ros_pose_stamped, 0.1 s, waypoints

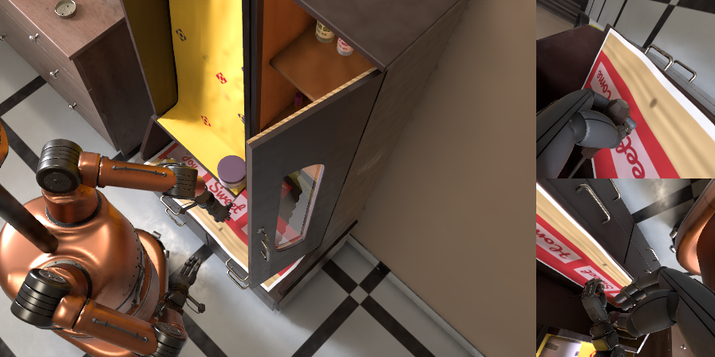R 362 42 513, 52 85 12, -26 29 -92, 13, tips 12 27 104, 18 52 105, 3 52 105, -11 53 103. L 418 247 395, 6 23 -97, -78 62 10, 0, tips 9 -47 99, 16 -44 100, 2 -51 104, -11 -48 103. Camera 537 -463 2425, 3 39 -92, 100 -1 3
right_pose: {position: {x: 0.3618, y: 0.0422, z: 0.5126}, orientation: {x: -0.594, y: 0.300, z: -0.062, w: 0.744}}
right_gripper: {position: 0.0128}
right_thumb: {thumb_x: 0.0123, thumb_y: 0.0268, thumb_z: 0.1043}
right_index: {index_x: 0.0177, index_y: 0.0522, index_z: 0.1053}
right_middle: {middle_x: 0.0034, middle_y: 0.0523, middle_z: 0.1055}
right_ring: {ring_x: -0.0105, ring_y: 0.0530, ring_z: 0.1025}
left_pose: {position: {x: 0.4176, y: 0.2471, z: 0.3945}, orientation: {x: -0.429, y: 0.895, z: 0.091, w: 0.078}}
left_gripper: {position: 0.0000}
left_thumb: {thumb_x: 0.0089, thumb_y: -0.0467, thumb_z: 0.0989}
left_index: {index_x: 0.0162, index_y: -0.0439, index_z: 0.1004}
left_middle: {middle_x: 0.0016, middle_y: -0.0512, middle_z: 0.1041}
left_ring: {ring_x: -0.0107, ring_y: -0.0475, ring_z: 0.1028}

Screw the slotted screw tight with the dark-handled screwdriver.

right_pose: {position: {x: 0.3618, y: 0.0423, z: 0.5127}, orientation: {x: -0.593, y: 0.298, z: -0.062, w: 0.745}}
right_thumb: {thumb_x: 0.0122, thumb_y: 0.0265, thumb_z: 0.1046}
right_index: {index_x: 0.0176, index_y: 0.0518, index_z: 0.1055}
right_middle: {middle_x: 0.0034, middle_y: 0.0515, middle_z: 0.1046}
right_ring: {ring_x: -0.0105, ring_y: 0.0530, ring_z: 0.1026}
left_pose: {position: {x: 0.4176, y: 0.2513, z: 0.3996}, orientation: {x: -0.330, y: 0.927, z: 0.145, w: 0.106}}
left_thumb: {thumb_x: 0.0174, thumb_y: -0.0675, thumb_z: 0.0849}
left_index: {index_x: 0.0170, index_y: -0.0325, index_z: 0.0952}
left_middle: {middle_x: 0.0021, middle_y: -0.0490, middle_z: 0.1034}
left_ring: {ring_x: -0.0101, ring_y: -0.0431, ring_z: 0.1013}
